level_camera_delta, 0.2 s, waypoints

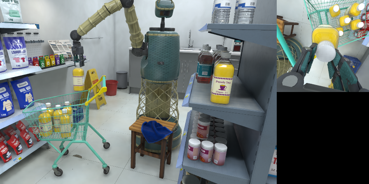R -487 270 1636, 4 100 7, -94 1 34, 39. Base. Camera 1195, 1 29 96, 100 -2 0

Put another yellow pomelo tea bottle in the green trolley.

R480514531495491502491 B500500500
